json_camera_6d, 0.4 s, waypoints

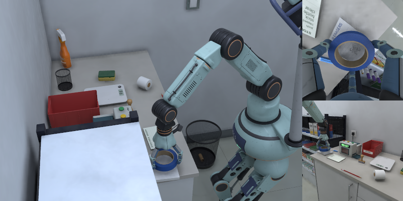R 55 242 1522, 2 80 60, 24 57 -78, 106, tips 0 -64 147, 51 28 147, -53 29 147. Camera 2048, -2 -81 -59
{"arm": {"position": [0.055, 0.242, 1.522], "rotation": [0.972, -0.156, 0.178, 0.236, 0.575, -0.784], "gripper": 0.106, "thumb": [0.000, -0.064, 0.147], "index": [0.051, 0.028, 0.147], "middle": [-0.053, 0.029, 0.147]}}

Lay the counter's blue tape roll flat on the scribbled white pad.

{"arm": {"position": [0.055, 0.245, 1.523], "rotation": [0.969, -0.161, 0.187, 0.245, 0.569, -0.785], "gripper": 0.091, "thumb": [0.000, -0.051, 0.148], "index": [0.031, 0.018, 0.145], "middle": [-0.033, 0.017, 0.146]}}
